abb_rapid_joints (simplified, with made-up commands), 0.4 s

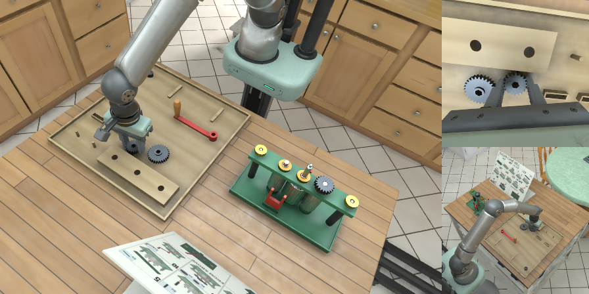R joints 0 45 -12 90 11 47 -28, 612 -78 28, 0 0 -100, 21 -98 0, 39. Torso joints 536. Base. Camera 924 331 718, -54 -25 -81, -54 84 10
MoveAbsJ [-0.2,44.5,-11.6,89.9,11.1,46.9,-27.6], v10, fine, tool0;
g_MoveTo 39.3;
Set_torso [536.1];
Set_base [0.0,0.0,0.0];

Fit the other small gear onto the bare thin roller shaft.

MoveAbsJ [-8.0,36.0,-15.3,92.7,11.3,52.8,-12.5], v300, fine, tool0;
g_MoveTo 0.4;
